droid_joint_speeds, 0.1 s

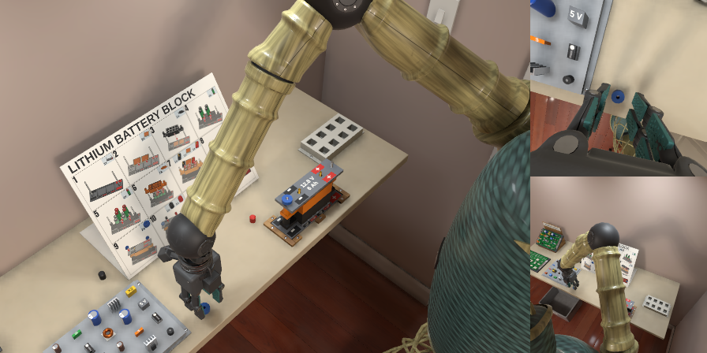R joints 130 -11 40 102 -40 -39 86, 614 187 899, -1 -1 -100, -29 -96 1, 40. Torso joints 643. Camera 238 683 1964, 28 -60 -75, -91 -42 0

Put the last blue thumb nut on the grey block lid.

[0.00, 0.02, 0.01, 0.00, -0.01, -0.01, 0.00, 0.65, -0.006]
